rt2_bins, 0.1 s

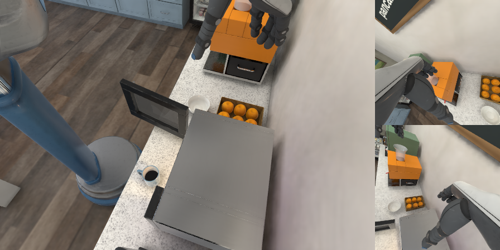R 551 -584 740, -2 13 -99, 100 3 -2, 136, tips 21 -16 175, 30 148 177, 6 149 178, -18 150 173, -40 147 146. L 820 -150 766, 0 0 -100, -100 0 0, 136, tips 22 16 175, 30 -149 177, 6 -149 178, -18 -150 173, -40 -147 146. Camera 280 -897 1017, 26 48 -84, 89 -45 2

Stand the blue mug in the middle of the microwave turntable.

0 127 126 113 141 132 125 0 128 128 128 128 128 128 128 128 128 128 128 128 128 128 128 128 128 128 128 128 128 0 128 128 128 128 128 128 128 128 128 128 128 128 128 128 128
